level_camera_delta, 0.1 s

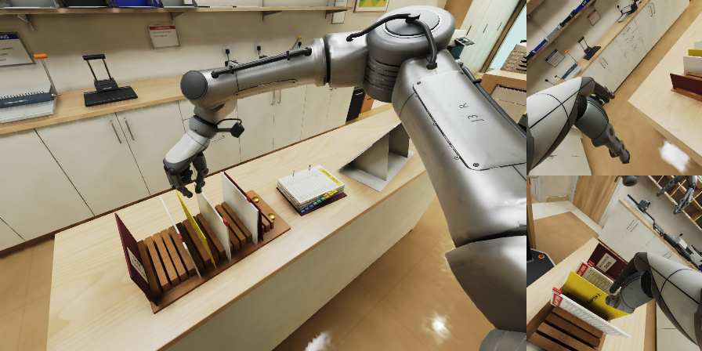R -173 367 407, 2 100 2, -80 2 -60, 0, tips 17 39 134, 17 62 136, 7 47 80, -11 43 71. L -573 209 158, 0 100 0, 25 0 -97, 104, tips 9 10 133, 25 -112 135, 6 -113 135, -11 -113 131. Base. Head -14 38. Camera 586, 0 62 79, 100 0 0

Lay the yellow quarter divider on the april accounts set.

R480522490498502502500t500500500i500500500m500500500r500501500 L500500500 B500500500
